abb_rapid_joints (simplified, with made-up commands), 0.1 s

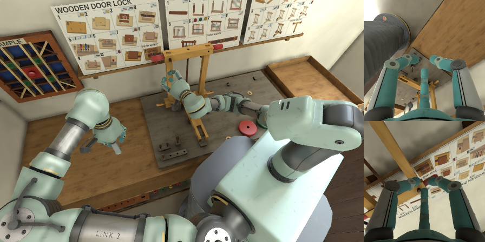R joints 50 20 -57 127 25 -132 75, 587 -134 1189, 96 -23 -15, 24 48 84, 19, tips 0 -18 146, 15 9 146, -15 9 146. L joints 106 46 -92 107 142 -117 -34, 470 229 1165, 1 0 -100, 71 71 1, 28, tips 0 22 146, 19 -11 146, -19 -11 146. Torso joints 471. Base. Camera 85 274 1780, 40 -40 -83, -69 -72 2
T_ROB_R: MoveAbsJ [50.5,20.4,-57.4,127.1,24.9,-131.7,74.9], v10, fine, tool0;
T_ROB_R: g_MoveTo 19.4;
T_ROB_R: Set_thumb [0.0,-18.3,146.1];
T_ROB_R: Set_index [15.0,8.7,145.7];
T_ROB_R: Set_middle [-15.1,8.9,145.6];
T_ROB_L: MoveAbsJ [105.7,45.8,-91.8,107.2,142.1,-117.4,-33.6], v10, fine, tool0;
T_ROB_L: g_MoveTo 27.6;
T_ROB_L: Set_thumb [0.0,21.7,146.5];
T_ROB_L: Set_index [18.6,-10.7,146.1];
T_ROB_L: Set_middle [-19.4,-10.7,146.3];
Set_torso [470.5];
Set_base [0.0,0.0,0.0];

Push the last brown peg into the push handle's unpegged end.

T_ROB_R: MoveAbsJ [51.4,21.8,-58.9,129.1,33.7,-130.6,69.5], v150, fine, tool0;
T_ROB_R: g_MoveTo 22.3;
T_ROB_R: Set_thumb [0.0,-19.1,146.5];
T_ROB_R: Set_index [16.5,9.8,146.3];
T_ROB_R: Set_middle [-16.6,9.9,146.2];
T_ROB_L: g_MoveTo 27.2;
T_ROB_L: Set_thumb [0.0,21.8,146.4];
T_ROB_L: Set_index [18.2,-10.4,146.0];
T_ROB_L: Set_middle [-19.5,-10.7,146.3];
Set_base [-0.1,-0.1,0.0];
